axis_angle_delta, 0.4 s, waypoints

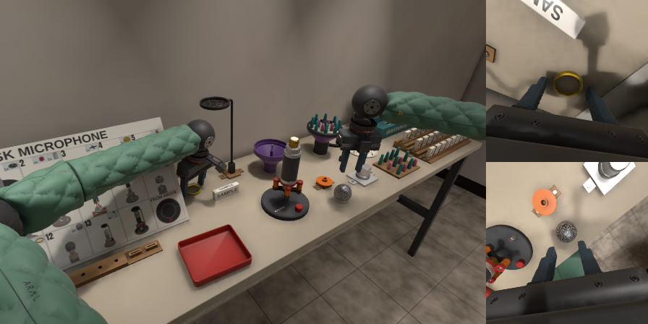R 677 -276 125, 0 0 -100, -25 -97 0, 38. L 853 177 16, 17 12 -98, -58 81 0, 68. Camera 104 273 587, 80 -28 -54, -31 -95 4

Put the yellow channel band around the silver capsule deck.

right position: 0.0 0.0 0.0; rotation: 0.65 -0.28 0.71 0.1
left position: -0.1 0.0 -0.1; gripper: 2.8
